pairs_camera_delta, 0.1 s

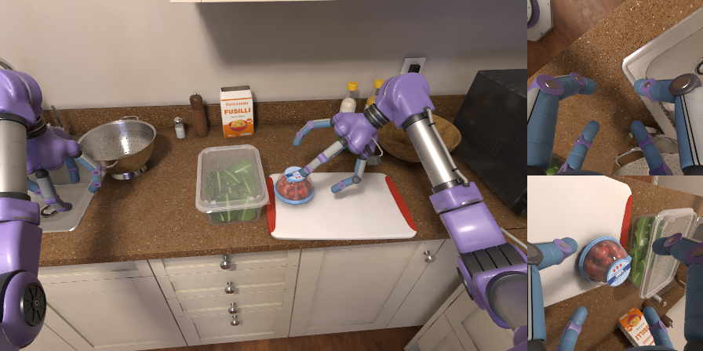R 149 -31 783, -62 57 54, -61 -78 12, 144, tips 0 -82 179, 81 0 179, 0 81 179, -81 0 179. L -493 38 721, -2 73 68, -96 17 -21, 80, tips 0 50 179, 49 0 179, 0 -50 179, -50 0 179. Camera 625, 0 -76 -65

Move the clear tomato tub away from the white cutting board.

R: position x=-22 y=-6 z=+12 rotation rx=+0.0 ry=+10.1 rz=-5.2 thumb thumb_x=+0 thumb_y=+0 thumb_z=+0 index index_x=+0 index_y=+0 index_z=+0 middle middle_x=+0 middle_y=+0 middle_z=+0 ring ring_x=+0 ring_y=+0 ring_z=+0 | L: position x=+0 y=+0 z=+0 rotation rx=+0.1 ry=+0.1 rz=-0.1 grip=-1 index index_x=+0 index_y=+0 index_z=+0 middle middle_x=+0 middle_y=+0 middle_z=+0 ring ring_x=+0 ring_y=+0 ring_z=+0
